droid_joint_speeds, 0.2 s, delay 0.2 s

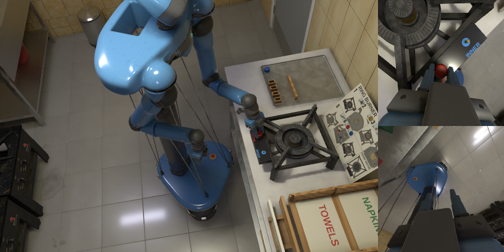R joints 1 -40 140 0 -100 -1, 195 -217 109, 0 0 -100, 0 -100 0, 44. L joints -31 0 115 -2 -94 4, 440 6 141, 31 -15 -94, -44 -90 0, 32. Torso joints 811. Base. Camera 633 -944 1716, -30 47 -83, 92 37 -12

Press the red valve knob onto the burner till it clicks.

[0.00, 0.00, 0.00, 0.00, 0.00, 0.00, 0.53, 0.00, -0.02, -0.05, 0.00, 0.07, 0.00, 1.00, 0.000, 0.000, 0.000, 0.00]
